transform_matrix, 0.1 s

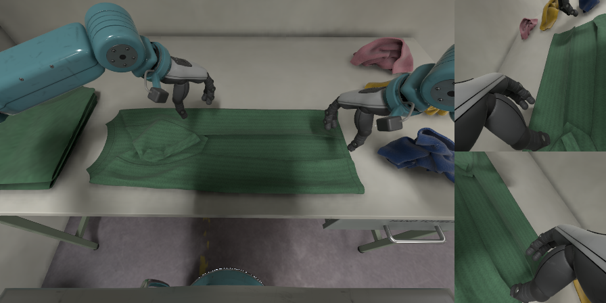R 446 -253 918, -13 -5 -99, 93 33 -14, 56, tips 15 12 124, 21 82 125, 4 82 125. L 523 75 928, 0 0 -100, -70 72 0, 55, tips 15 -12 125, 21 -82 126, 4 -83 126. Base. Head 0 57. Camera 161 0 1291, 54 0 -84, 0 -100 0
right matrix: -0.334 0.934 -0.130 0.446 0.943 0.330 -0.051 -0.253 -0.004 -0.140 -0.990 0.918; gripper: 0.056; thumb: 0.015 0.012 0.124; index: 0.021 0.082 0.125; middle: 0.004 0.082 0.125
left matrix: -0.716 -0.698 0.000 0.523 -0.698 0.716 -0.001 0.075 0.001 -0.001 -1.000 0.928; gripper: 0.055; thumb: 0.015 -0.012 0.125; index: 0.021 -0.082 0.126; middle: 0.004 -0.083 0.126
base: 0.000 0.000 0.000
head: 0.000 0.998

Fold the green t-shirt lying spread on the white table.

right matrix: -0.334 0.934 -0.130 0.446 0.943 0.330 -0.049 -0.236 -0.003 -0.139 -0.990 0.918; thumb: 0.015 0.011 0.124
base: 0.001 -0.014 -0.002
